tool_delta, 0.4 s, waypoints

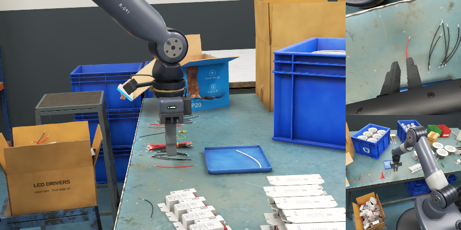R -19 357 1039, -1 100 0, -8 0 100, 14. Camera 403, -1 26 97, 100 4 0

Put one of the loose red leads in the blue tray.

R496503529500500516500
